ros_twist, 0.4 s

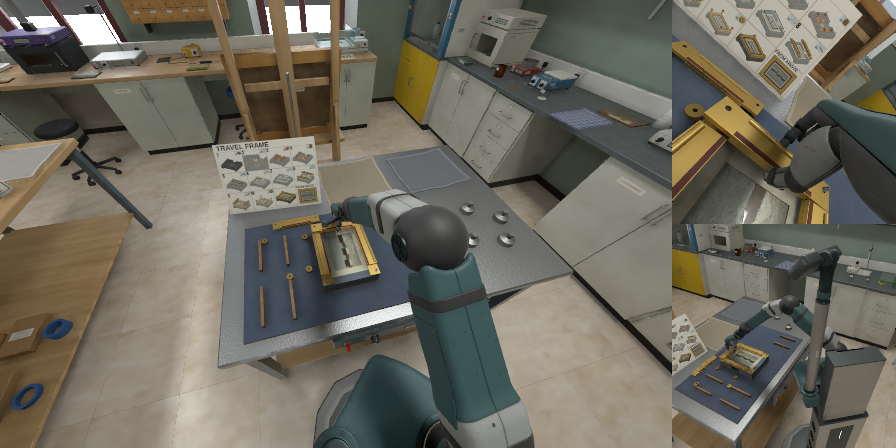R 452 543 86, -3 4 -100, 66 75 1, 19, tips 14 23 124, 15 69 125, 7 45 63. Base. Head 36 51. Camera 2 218 776, 51 37 -78, 59 -81 0

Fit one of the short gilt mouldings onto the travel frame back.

twist: {linear: {x: 0.001, y: 0.002, z: -0.003}, angular: {x: 0.00, y: 0.00, z: 0.00}}
gripper: {position: 0.004}
thumb: {thumb_x: 0.000, thumb_y: 0.000, thumb_z: 0.000}
index: {index_x: 0.000, index_y: 0.000, index_z: 0.000}
middle: {middle_x: 0.000, middle_y: 0.000, middle_z: 0.000}
cmd_vel: {linear: {x: 0.000, y: 0.000}, angular: {z: 0.000}}
head: {pan: 0.00, tilt: 0.00}
